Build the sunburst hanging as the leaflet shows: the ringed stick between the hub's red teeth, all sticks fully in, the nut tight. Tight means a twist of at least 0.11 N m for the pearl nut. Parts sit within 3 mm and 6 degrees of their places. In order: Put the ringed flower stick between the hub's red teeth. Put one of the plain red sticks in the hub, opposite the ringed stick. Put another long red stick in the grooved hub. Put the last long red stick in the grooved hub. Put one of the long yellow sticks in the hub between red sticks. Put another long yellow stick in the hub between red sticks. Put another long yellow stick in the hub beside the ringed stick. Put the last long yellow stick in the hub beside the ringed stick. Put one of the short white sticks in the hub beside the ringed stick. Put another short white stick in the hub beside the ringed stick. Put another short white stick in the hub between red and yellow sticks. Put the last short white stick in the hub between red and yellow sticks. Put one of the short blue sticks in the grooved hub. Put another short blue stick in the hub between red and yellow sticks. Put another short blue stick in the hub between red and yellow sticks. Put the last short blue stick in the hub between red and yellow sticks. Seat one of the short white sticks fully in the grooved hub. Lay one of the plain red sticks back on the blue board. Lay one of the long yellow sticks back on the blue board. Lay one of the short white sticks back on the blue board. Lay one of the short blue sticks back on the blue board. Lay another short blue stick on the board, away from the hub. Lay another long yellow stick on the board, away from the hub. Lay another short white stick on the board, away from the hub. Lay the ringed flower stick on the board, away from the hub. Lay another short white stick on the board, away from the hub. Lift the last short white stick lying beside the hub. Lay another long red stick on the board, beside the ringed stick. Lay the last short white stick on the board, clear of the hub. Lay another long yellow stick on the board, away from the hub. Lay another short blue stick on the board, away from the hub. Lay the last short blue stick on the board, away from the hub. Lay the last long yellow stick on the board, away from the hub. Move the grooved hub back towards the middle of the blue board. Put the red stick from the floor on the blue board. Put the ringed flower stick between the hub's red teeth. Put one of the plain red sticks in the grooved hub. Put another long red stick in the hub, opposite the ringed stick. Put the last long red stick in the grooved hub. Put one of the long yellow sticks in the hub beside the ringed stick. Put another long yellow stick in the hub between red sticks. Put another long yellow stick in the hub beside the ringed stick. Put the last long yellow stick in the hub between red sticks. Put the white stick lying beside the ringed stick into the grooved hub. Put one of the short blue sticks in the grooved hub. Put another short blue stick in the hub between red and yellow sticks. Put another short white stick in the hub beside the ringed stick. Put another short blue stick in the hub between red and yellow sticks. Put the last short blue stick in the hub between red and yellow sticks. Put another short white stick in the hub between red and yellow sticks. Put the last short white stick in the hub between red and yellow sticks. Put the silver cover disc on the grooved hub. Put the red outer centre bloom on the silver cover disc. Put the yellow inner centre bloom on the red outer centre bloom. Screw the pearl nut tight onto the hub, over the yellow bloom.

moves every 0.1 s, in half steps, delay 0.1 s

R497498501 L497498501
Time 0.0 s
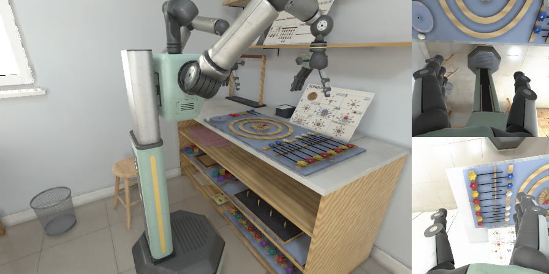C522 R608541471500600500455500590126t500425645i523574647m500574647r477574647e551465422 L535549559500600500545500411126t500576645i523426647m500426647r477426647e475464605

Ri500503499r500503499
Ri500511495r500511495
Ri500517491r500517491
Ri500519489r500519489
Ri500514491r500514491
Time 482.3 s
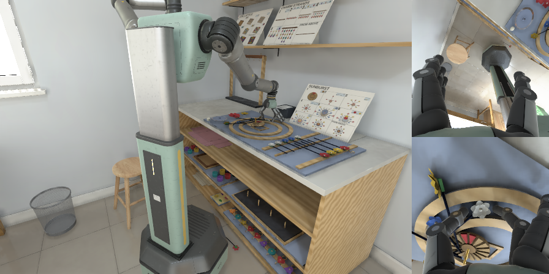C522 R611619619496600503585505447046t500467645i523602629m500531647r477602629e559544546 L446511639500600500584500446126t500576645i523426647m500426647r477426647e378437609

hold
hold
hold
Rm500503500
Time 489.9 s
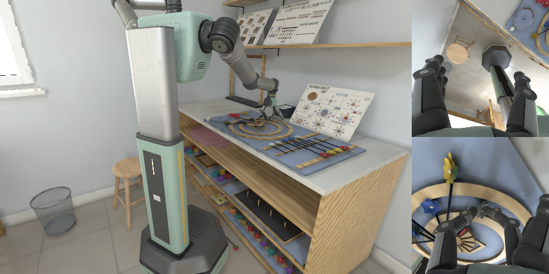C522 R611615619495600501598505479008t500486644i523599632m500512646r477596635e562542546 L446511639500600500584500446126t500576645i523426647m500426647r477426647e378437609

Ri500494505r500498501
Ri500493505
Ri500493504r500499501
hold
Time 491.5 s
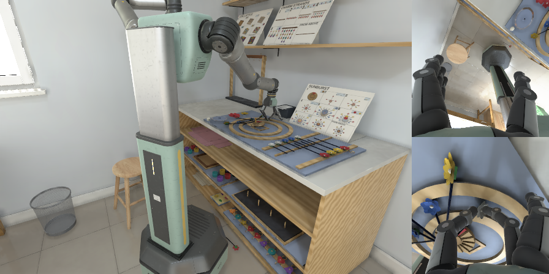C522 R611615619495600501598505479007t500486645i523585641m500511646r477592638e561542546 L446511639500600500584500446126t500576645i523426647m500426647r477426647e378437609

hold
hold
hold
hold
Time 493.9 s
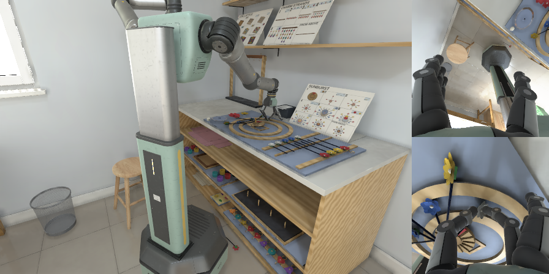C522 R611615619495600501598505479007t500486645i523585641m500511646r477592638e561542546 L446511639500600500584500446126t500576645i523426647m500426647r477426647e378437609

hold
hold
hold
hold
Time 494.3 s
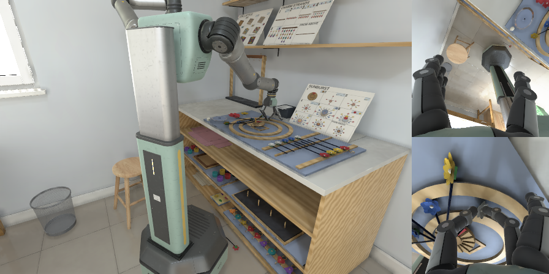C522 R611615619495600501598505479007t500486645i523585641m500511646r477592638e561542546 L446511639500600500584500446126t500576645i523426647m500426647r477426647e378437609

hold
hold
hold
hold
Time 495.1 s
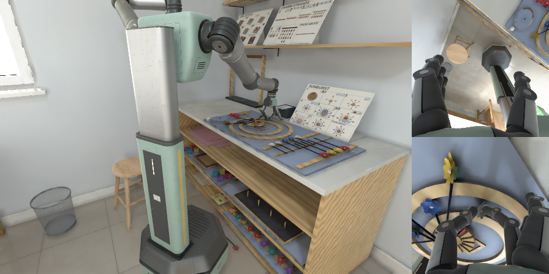C522 R611615619495600501598505479007t500486645i523585641m500511646r477592638e561542546 L446511639500600500584500446126t500576645i523426647m500426647r477426647e378437609

hold
hold
hold
hold
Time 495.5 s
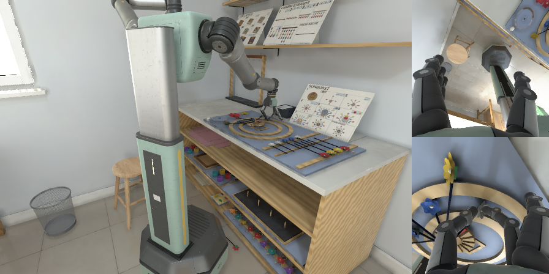C522 R611615619495600501598505479007t500486644i523584642m500511646r477592638e561542546 L446511639500600500584500446126t500576645i523426647m500426647r477426647e378437609

hold
hold
hold
hold
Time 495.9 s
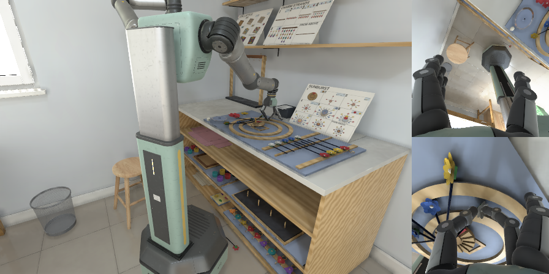C522 R611615619495600501598505479007t500486644i523584642m500511646r477592638e561542546 L446511639500600500584500446126t500576645i523426647m500426647r477426647e378437609

hold
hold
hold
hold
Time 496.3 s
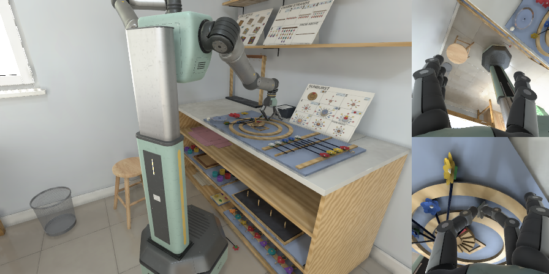C522 R611615619495600501598505479007t500486644i523584642m500511646r477592638e561542546 L446511639500600500584500446126t500576645i523426647m500426647r477426647e378437609

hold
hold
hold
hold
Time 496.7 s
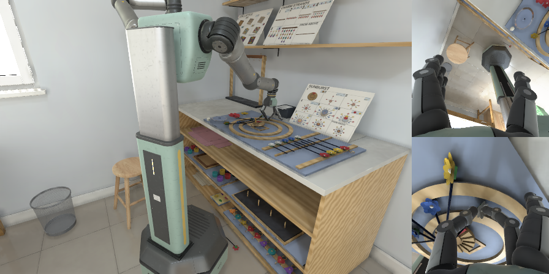C522 R611615619495600501598505479007t500486644i523584642m500511646r477592638e561542546 L446511639500600500584500446126t500576645i523426647m500426647r477426647e378437609

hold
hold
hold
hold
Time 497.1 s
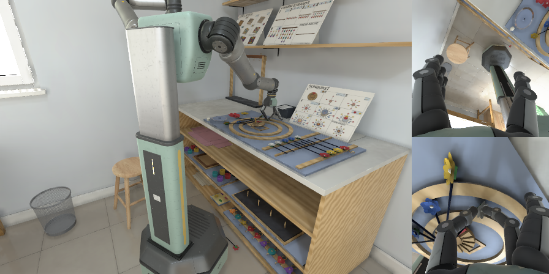C522 R611615619495600501598505479007t500486644i523584642m500511646r477592638e561542546 L446511639500600500584500446126t500576645i523426647m500426647r477426647e378437609

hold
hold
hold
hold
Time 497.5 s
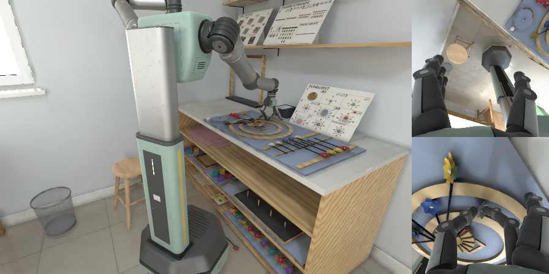C522 R611615619495600501598505479007t500486644i523584642m500511646r477592638e561542546 L446511639500600500584500446126t500576645i523426647m500426647r477426647e378437609

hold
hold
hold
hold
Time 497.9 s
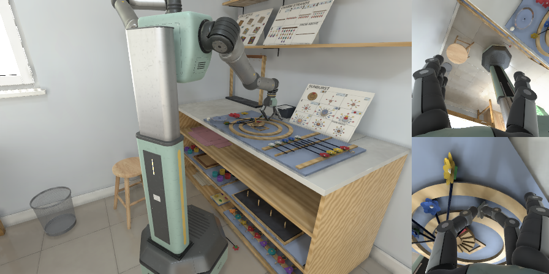C522 R611615619495600501598505479007t500486644i523584642m500511646r477592638e561542546 L446511639500600500584500446126t500576645i523426647m500426647r477426647e378437609

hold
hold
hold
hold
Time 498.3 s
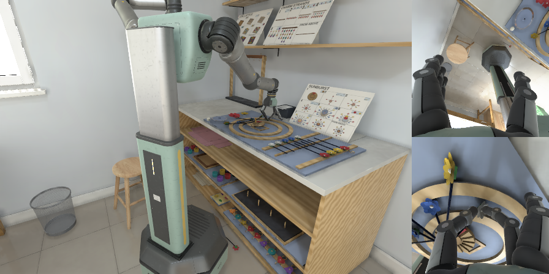C522 R611615619495600501598505479007t500486644i523584642m500511646r477592638e561542546 L446511639500600500584500446126t500576645i523426647m500426647r477426647e378437609

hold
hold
R499500498501496502500
R499500498501490502500
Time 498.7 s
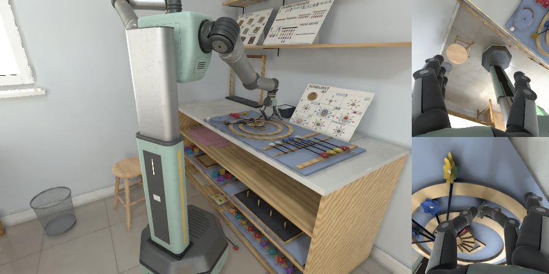C522 R611615619495600501598505480007t500486644i523584642m500511646r477592638e562542546 L446511639500600500584500446126t500576645i523426647m500426647r477426647e378437609

R502502499500484500500
R503502501500480500500
R504502503500476500500
R504502503503474501500
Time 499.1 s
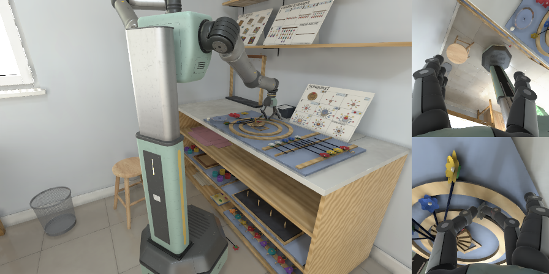C522 R612615620495600500600505492007t500486644i523584642m500510646r477592638e564538548 L446511639500600500584500446126t500576645i523426647m500426647r477426647e378437609

R502502499501478502500
R504500498500484500500
R503500496
hold
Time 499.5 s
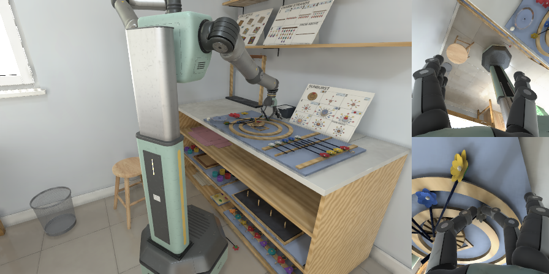C522 R612616621495600499600505507006t500486644i523584642m500509646r477592638e566534550 L446511639500600500584500446126t500576645i523426647m500426647r477426647e378437609

hold
hold
hold
Rt500502499m500498499
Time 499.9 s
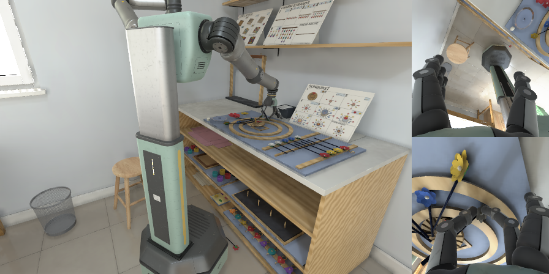C522 R612616621495600499600505507006t500486644i523584642m500509646r477592638e566534549 L446511639500600500584500446126t500576645i523426647m500426647r477426647e378437609

Rt500499500m500500501
Rm500501500
Rt500499500
Rt500499500m500502500
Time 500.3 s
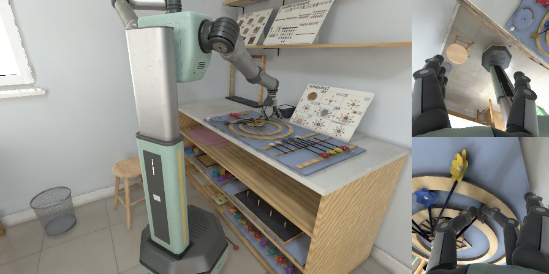C522 R612616621495600499600505507007t500485644i523584642m500510646r477592638e566534549 L446511639500600500584500446126t500576645i523426647m500426647r477426647e378437609

Rt500498500m500502500
Rt500495500i500501499m500506500
Rt500491500i500510494m500511500r500505496
Rt500488500i500512492m500514500r500508494
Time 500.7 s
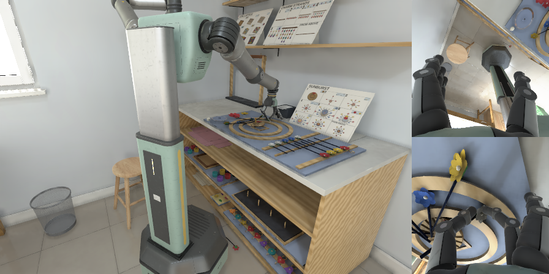C522 R612616621495600499600505507017t500480645i523586641m500515646r477592638e566534549 L446511639500600500584500446126t500576645i523426647m500426647r477426647e378437609

Rt500487501i500512492m500514501
Rt500488501i500510493m500513501r500507494
Rt500492500i500507495r500504497
Rt500496500i500505496m500506500r500504496
